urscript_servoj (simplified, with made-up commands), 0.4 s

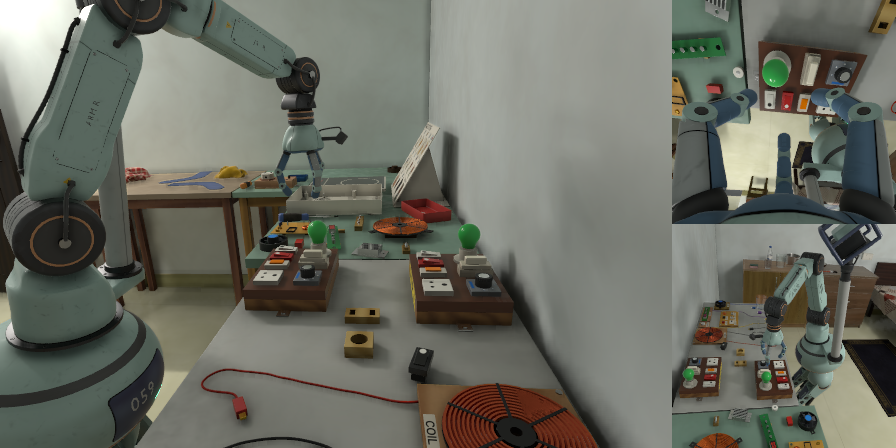R joints -51 15 95 -7 65 167, 308 365 224, 1 1 -100, -40 -92 -1, 69, tips 0 -42 147, 37 21 147, -37 21 147. Torso joints 279. Base. Camera 498 -531 416, -13 95 -29, 99 12 -5
servoj([-0.8859, 0.2567, 1.6573, -0.1147, 1.1375, 2.9111])
rq_move(131)
set_thumb([0.000, -0.042, 0.147])
set_index([0.037, 0.021, 0.147])
set_middle([-0.037, 0.021, 0.147])
set_torso([0.279])
set_base([0.000, 0.000, 0.0000])

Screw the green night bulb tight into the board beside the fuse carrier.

servoj([-0.8845, 0.2543, 1.6564, -0.1142, 1.1430, 2.9094])
set_index([0.038, 0.021, 0.147])
set_middle([-0.036, 0.021, 0.147])
